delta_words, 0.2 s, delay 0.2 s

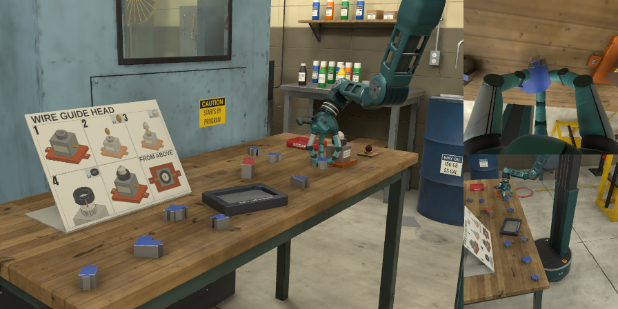R 315 406 1655, 0 100 0, 89 0 46, 33, tips 0 -27 152, 20 12 151, -22 13 151. Base. Camera 460, 0 23 97, 100 -2 0

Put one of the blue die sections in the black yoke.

R left 65 up 32 near 70 ccw 14 close 16t500534480i463479471m538478471
